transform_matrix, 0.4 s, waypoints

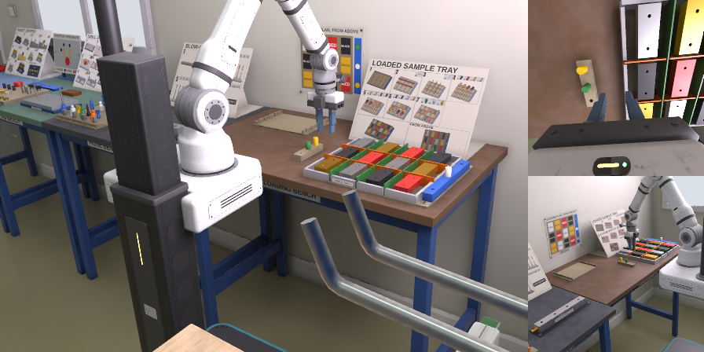R 516 -95 107, 0 -1 -100, -3 -100 1, 34. Base. Camera -914 -978 673, 71 58 -40, 61 -79 -6
matrix: 0.999 -0.032 0.004 0.516 -0.032 -0.999 -0.013 -0.095 0.005 0.013 -1.000 0.107; gripper: 0.034
base: 0.000 0.000 0.000

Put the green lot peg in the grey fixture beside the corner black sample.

matrix: 0.999 -0.032 0.005 0.518 -0.032 -0.999 -0.001 -0.025 0.005 0.001 -1.000 0.097
